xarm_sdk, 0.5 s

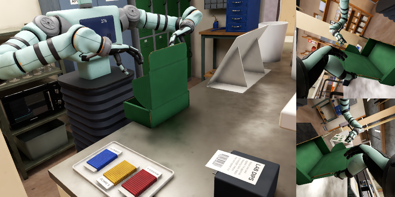R 410 -115 239, 38 33 -87, -1 94 35, 55, tips 13 6 105, 18 73 105, 3 73 105. L 426 138 240, 33 -37 -87, 14 93 -34, 55, tips 13 -6 104, 18 -73 105, 3 -73 105. Base. Camera 1008 -653 456, -65 65 -39, 73 68 -9
right.set_servo_cartesian([410.1, -115.3, 239.4, 158.2, 21.1, 172.7])
right.set_gripper_position(577)
right.move_thumb(12.7, 5.8, 104.5)
right.move_index(17.8, 73.1, 105.2)
right.move_middle(3.3, 73.0, 105.1)
left.set_servo_cartesian([426.0, 138.0, 239.6, -158.3, 21.0, 179.8])
left.set_gripper_position(578)
left.move_thumb(13.1, -5.5, 104.2)
left.move_index(17.9, -73.2, 105.0)
left.move_middle(3.2, -72.6, 105.2)
base.move(0.0, 0.0, 0.0)

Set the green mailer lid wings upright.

right.set_servo_cartesian([408.3, -114.9, 240.7, 158.1, 20.7, 172.7])
right.set_gripper_position(582)
right.move_thumb(12.6, 5.4, 104.5)
right.move_index(17.8, 73.3, 105.2)
right.move_middle(3.3, 73.2, 105.1)
left.set_servo_cartesian([424.4, 138.5, 240.7, -158.2, 20.8, 179.8])
left.set_gripper_position(579)
left.move_thumb(13.1, -5.2, 104.2)
left.move_index(17.8, -73.4, 105.0)
left.move_middle(3.0, -73.2, 105.2)
base.move(0.1, 0.0, 0.0)
